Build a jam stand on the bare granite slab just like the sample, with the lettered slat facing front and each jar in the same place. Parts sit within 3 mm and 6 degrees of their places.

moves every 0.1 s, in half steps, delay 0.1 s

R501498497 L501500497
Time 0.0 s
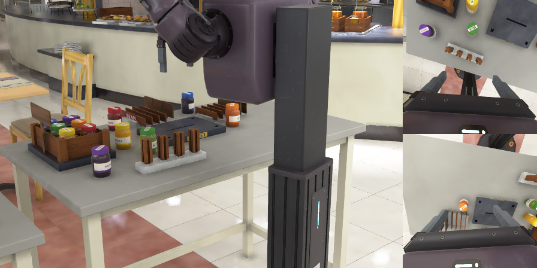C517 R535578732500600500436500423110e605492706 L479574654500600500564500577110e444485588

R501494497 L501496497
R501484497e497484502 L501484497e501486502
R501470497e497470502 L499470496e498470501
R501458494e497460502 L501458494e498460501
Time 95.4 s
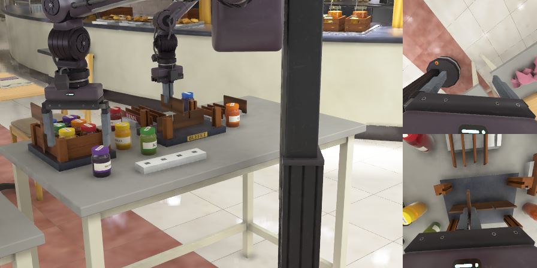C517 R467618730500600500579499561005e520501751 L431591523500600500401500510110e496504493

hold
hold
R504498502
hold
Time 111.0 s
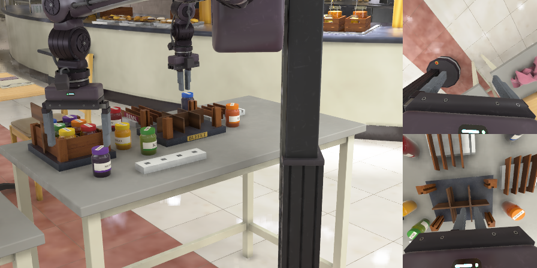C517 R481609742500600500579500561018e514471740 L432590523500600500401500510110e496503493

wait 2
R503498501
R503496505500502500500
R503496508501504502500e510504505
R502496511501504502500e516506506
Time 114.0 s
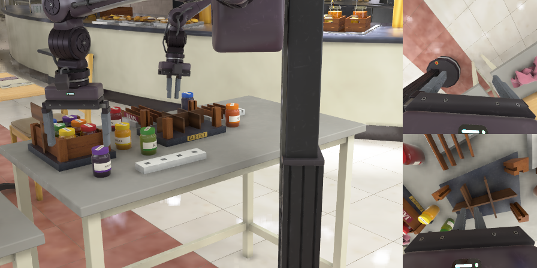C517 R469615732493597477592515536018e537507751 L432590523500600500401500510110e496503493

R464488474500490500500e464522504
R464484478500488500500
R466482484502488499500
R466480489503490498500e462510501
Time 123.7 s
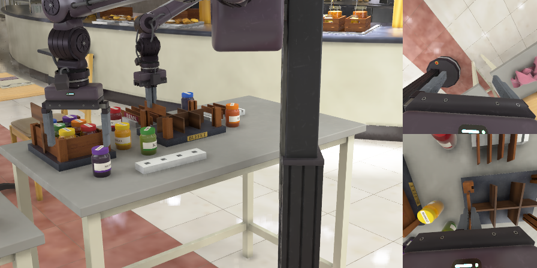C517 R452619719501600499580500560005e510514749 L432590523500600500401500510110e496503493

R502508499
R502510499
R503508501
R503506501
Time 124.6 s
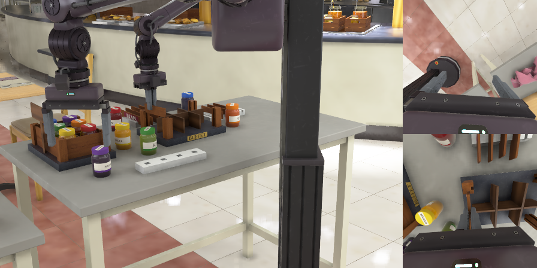C517 R452621719502600498580500560005e509515749 L432590523500600500401500510110e496503493

R503486501504500502500
R504500499506500506500
R503508501505500504500
R503508501
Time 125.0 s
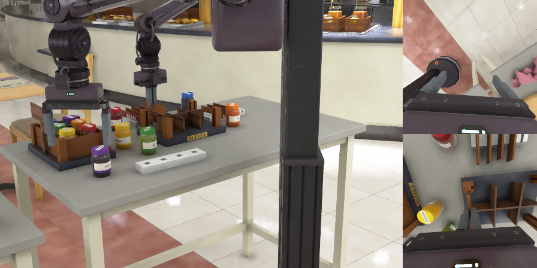C517 R453620719499600501580500560005e510515750 L432590523500600500401500510110e496503493

R500508500
R502508499
hold
R503500501
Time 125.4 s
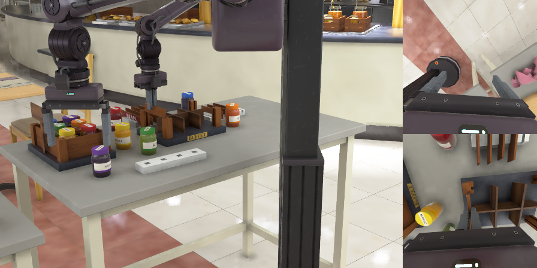C517 R452621719499600502580499560005e509515749 L431590523500600500401500510110e496503493

hold
hold
hold
R503510501
R503522501
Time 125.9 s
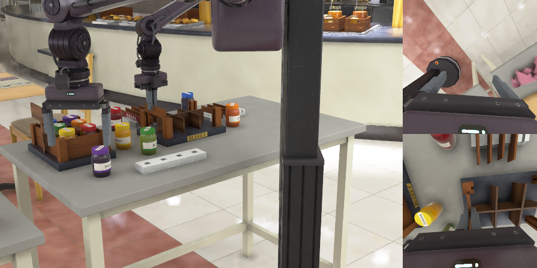C517 R452622719499600502580500560005e509515749 L432590523500600500401500510110e496503493

R503534501
R500542500
R503546501
R503544501
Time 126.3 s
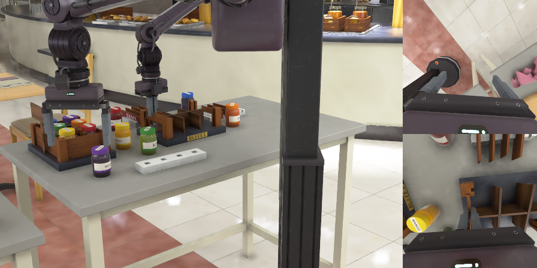C517 R452631719499600502580499560005e506519748 L432590523500600500401500510110e496503493

R503534501
R503524501
R500516500
R502510499500500500513
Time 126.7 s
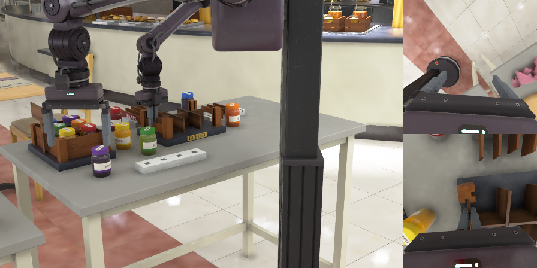C517 R453638719499600502580500560005e504521747 L432590523500600500401500510110e496503493

hold
hold
R503502501
hold
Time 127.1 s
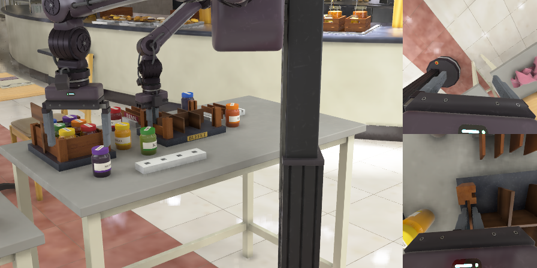C517 R453638719499600502580499560018e503522747 L432590523500600500401500510110e496503493

hold
R500498500
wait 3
R503486501
R503466501
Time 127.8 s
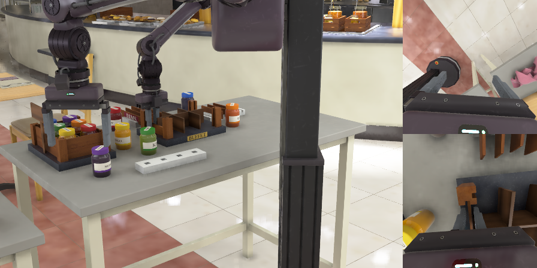C517 R452638719499600502580499560018e504521747 L432590523500600500401500510110e496503493

R503436501
R504416502
R514426515
R528452532500498500500
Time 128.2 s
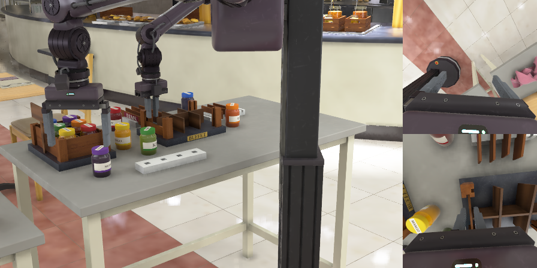C517 R453624720499600502580500560018e511516750 L432590523500600500401500510110e496503493

R549478561
R570494586
R582500600499498498500
R583500601
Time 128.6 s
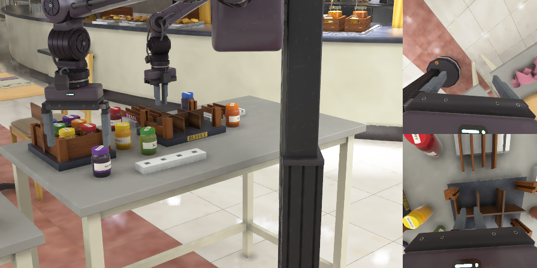C517 R465619735499600502579500561018e529511752 L432590523500600500401500510110e496503493

R581500602
R580498601500498500500e567482492
R580498601e558488491
R580500601e546490489
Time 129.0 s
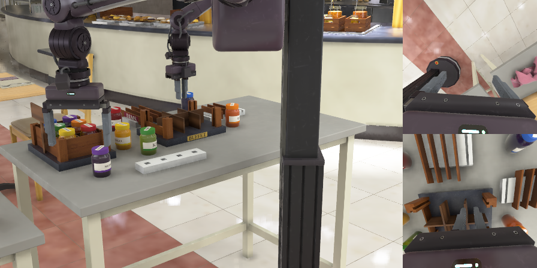C517 R483620758500600501578500562018e544506750 L432590523500600500401500510110e496503493

R580510601500498500500e529490493
R579524596499498498500
R567546581
R548566559
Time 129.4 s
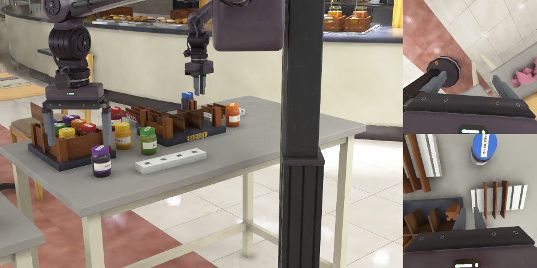C517 R500624779500600500578500563018e546505750 L432590523500600500401500510110e496502493

R526556533
R509532511
R504512499
hold
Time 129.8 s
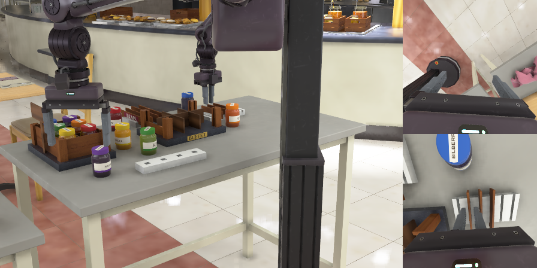C517 R504634786501600500578500563018e540508751 L431590523500600500401500510110e496502493

hold
hold
R501514497
R499528496498500501500
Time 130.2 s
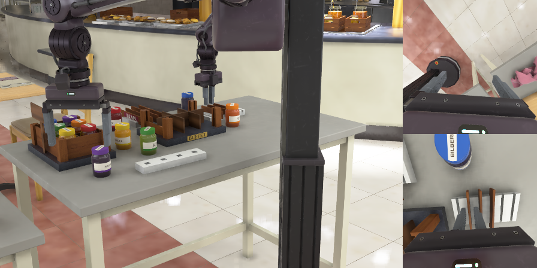C517 R505634786500600500578500563018e539508751 L432590523500600500401500510110e496502493

R498530497
R501524497500500500482
R501514497
R503506498
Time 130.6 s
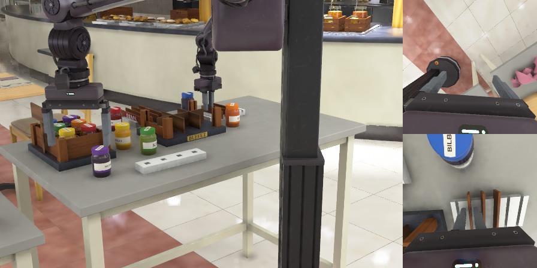C517 R504641785500600499578500563018e535510752 L432590523500600500401500510110e496502493

hold
hold
hold
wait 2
R502488499
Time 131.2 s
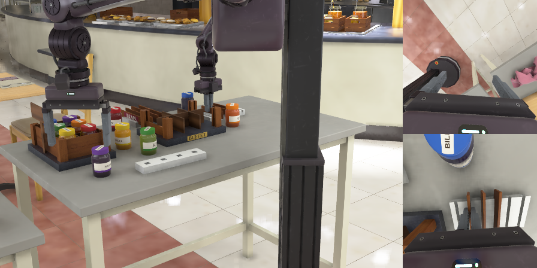C517 R504641785500600499578500563005e534511752 L432590523500600500401500510110e496502493

R502470499
R502438499
R501408497
R496400491
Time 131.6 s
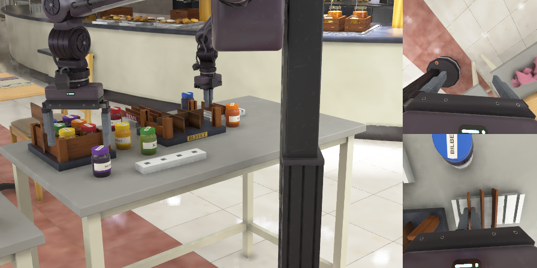C517 R504632785500600500578500563005e544505750 L432590523500600500401500510110e496502493

R487412480
R464444452e522496493
R441476424e500508500
R426494408500502500500
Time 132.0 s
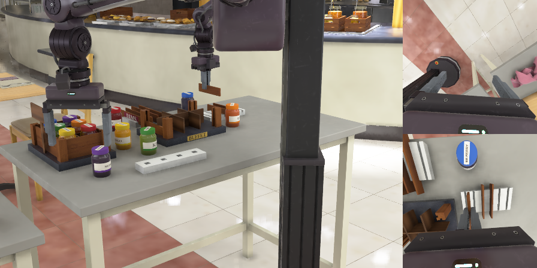C517 R499616778500600500578500563005e551503748 L432590523500600500401500510110e496503493

R423500400
R422498395
R424498394
R423498397498502501500
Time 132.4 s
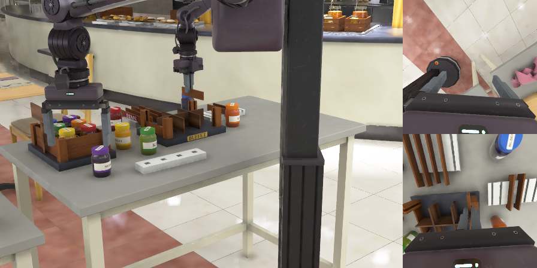C517 R481616756500600500578500562005e542506751 L431590523500600500401500510110e496503493

R423500397
R421500397
R423498400499502498500e400524501
R431498409
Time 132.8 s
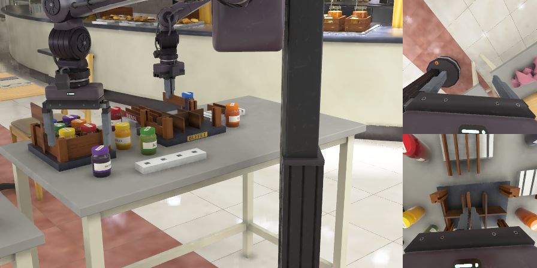C517 R463616733500600499579500561005e523512752 L432590523500600500401500510110e496503493

R442500426
R469506453
R487510480
hold
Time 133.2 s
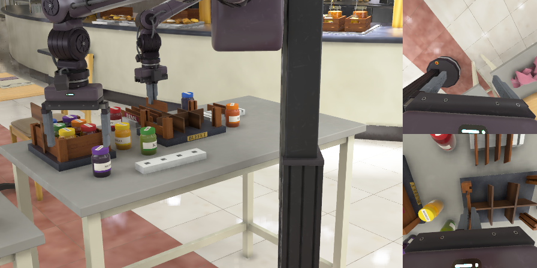C517 R453617719501600499579500561005e511515750 L431591522500600500401500510110e496503493

R503502501
R503500501
hold
R500500500
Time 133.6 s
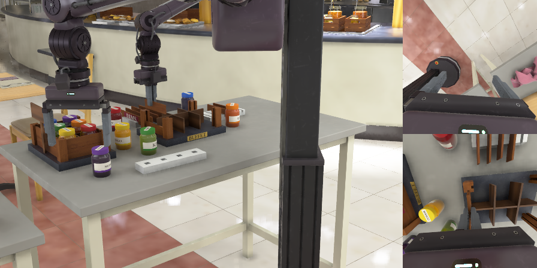C517 R452618719500600499579500561005e511515750 L432590523500600500401500510110e496502493

R501508502
R504516502
R504514502
R503508501501500502500
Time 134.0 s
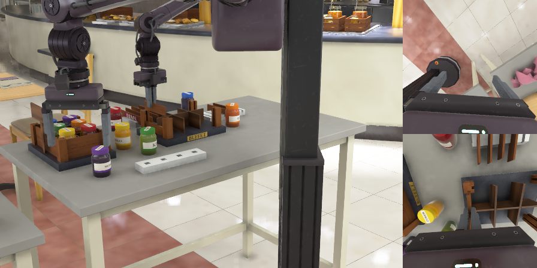C517 R452620719501600499579500561005e510516749 L432590523500600500401500510110e496502493

R502506499
R502506499
hold
R503500501
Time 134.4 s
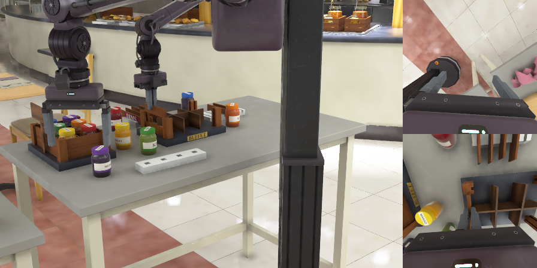C517 R452622719500600500579500561005e510516749 L432590523500600500401500510110e496502493

hold
hold
hold
hold
R502514499
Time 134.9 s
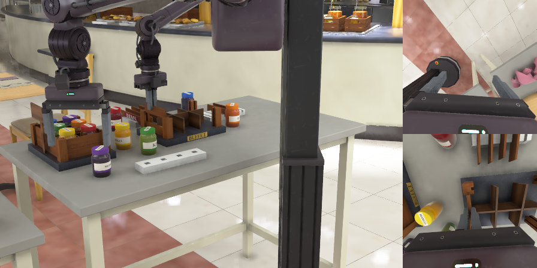C517 R452622719500600500579500561005e510516749 L432590523500600500401500510110e496502493

R503528501
R503534501
R503532501
R503522501
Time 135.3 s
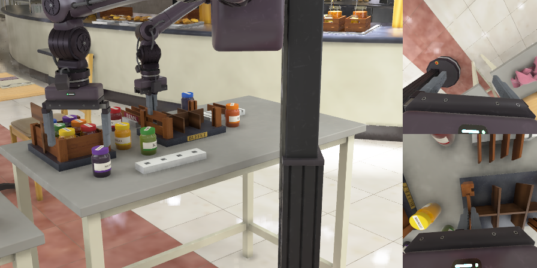C517 R453628719500600500579500561005e508519748 L432590523500600500401500510110e496502493

R502510499500500500513
R503504501
hold
hold
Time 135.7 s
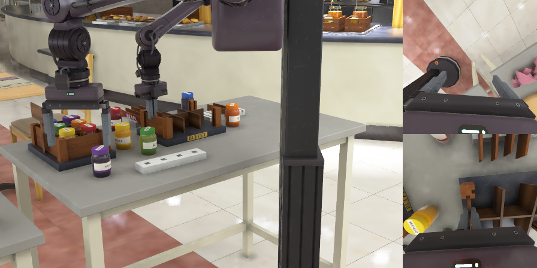C517 R453630719500600500579500561013e507519748 L432590523500600500401500510110e496502493

hold
hold
hold
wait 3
R503484501
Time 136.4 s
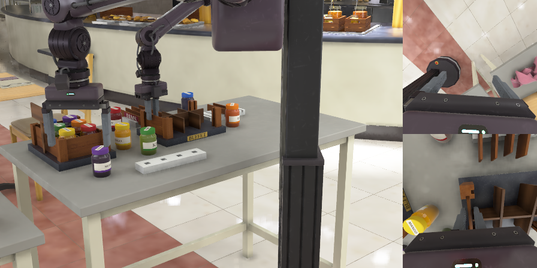C517 R453630719501600500579500561018e507519748 L432590523500600500401500510110e496502493

R503468501
R505452504
R509446511
R528464532
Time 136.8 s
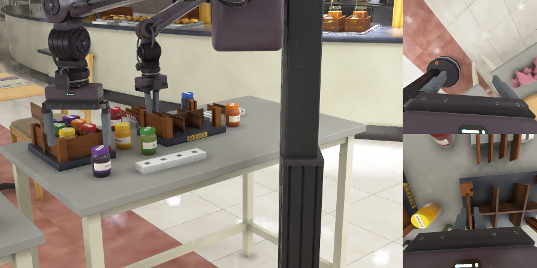C517 R453621720500600500579500561018e512516750 L432590523500600500401500510110e496502493

R549486557
R569498579
R577500593500498500500
R581500598
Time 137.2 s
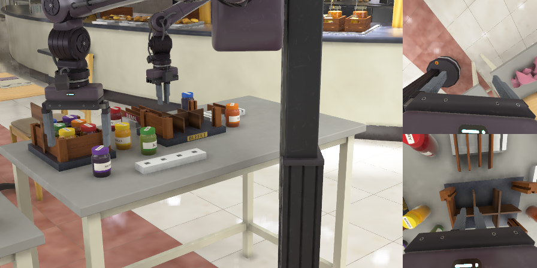C517 R467619737501600500579500561018e528511752 L432590523500600500401500510110e496502493

R581498598
R582498597e569480493
R582500597501498502500e558488491
R579500596
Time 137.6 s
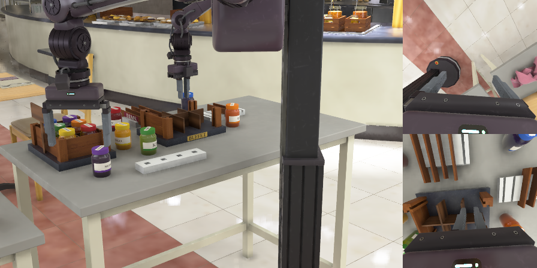C517 R487619761500600500578500562018e544506750 L432590523500600500401500510110e496503493

R579504596
R582522597502498499500
R579540596
R570552586
